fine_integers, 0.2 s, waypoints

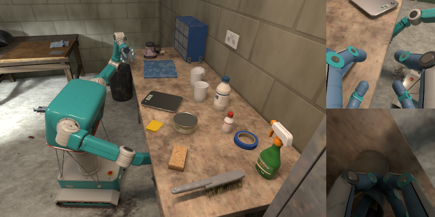R 575 -140 330, 15 1 -99, -39 92 -5, 1, tips 0 -7 120, 0 0 116, 0 7 119, -11 0 121. L 329 340 1033, 42 -76 -50, -43 -65 63, 54, tips 0 33 123, 34 0 123, 0 -34 123, -33 0 123. Camera 591 -1010 1559, -1 82 -58, 100 2 1
57513,-13967,33028,-6038,29344,-248,82,0,-727,11955,2,0,11574,0,696,11906,-1059,0,12137,32916,33997,103263,21697,-2770,7532,5360,0,3312,12280,3360,0,12279,0,-3388,12303,-3350,0,12305

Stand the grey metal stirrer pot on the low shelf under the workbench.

57606,-13984,32940,-6026,29318,-246,0,0,1272,10356,-2200,0,9473,0,-2304,9207,2341,0,9037,32914,33938,103220,21691,-2770,7534,5323,0,3336,12286,3330,0,12278,0,-3366,12297,-3384,0,12312
